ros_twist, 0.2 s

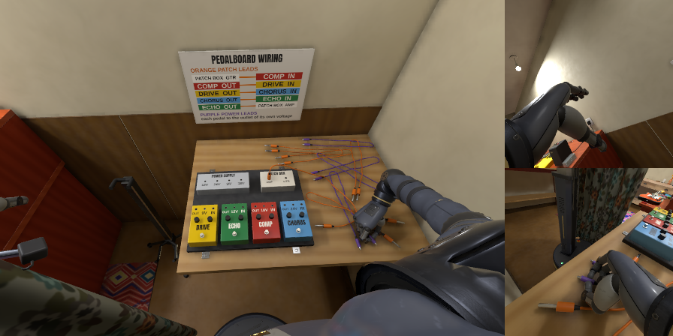R 227 -516 1, -44 -2 -90, -5 100 1, 0, tips 18 36 106, 19 55 107, 6 44 64, -10 41 58, -21 40 52. L 521 285 436, 87 0 -50, -50 0 -87, 96, tips 15 12 123, 21 -106 124, 4 -106 125, -13 -107 122, -28 -104 102. Base. Head -23 51. Camera 121 -31 748, 58 -25 -77, -40 -92 0

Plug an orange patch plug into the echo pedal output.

right_twist: {linear: {x: 0.017, y: 0.000, z: 0.058}, angular: {x: 0.00, y: 0.00, z: 0.00}}
right_gripper: {position: 0.000}
right_thumb: {thumb_x: -0.005, thumb_y: -0.037, thumb_z: 0.026}
right_index: {index_x: -0.010, index_y: 0.030, index_z: 0.027}
right_middle: {middle_x: 0.000, middle_y: 0.004, middle_z: -0.010}
right_ring: {ring_x: 0.002, ring_y: 0.004, ring_z: -0.005}
right_little: {little_x: 0.000, little_y: 0.000, little_z: 0.000}
left_twist: {linear: {x: 0.000, y: 0.000, z: 0.000}, angular: {x: 0.00, y: 0.00, z: 0.00}}
left_gripper: {position: 0.096}
left_thumb: {thumb_x: 0.000, thumb_y: 0.000, thumb_z: 0.000}
left_index: {index_x: 0.000, index_y: 0.000, index_z: 0.000}
left_middle: {middle_x: 0.000, middle_y: 0.000, middle_z: 0.000}
left_ring: {ring_x: 0.000, ring_y: 0.000, ring_z: 0.000}
left_little: {little_x: 0.000, little_y: 0.000, little_z: 0.000}
cmd_vel: {linear: {x: 0.000, y: 0.000}, angular: {z: 0.00}}
head: {pan: 0.00, tilt: 0.00}
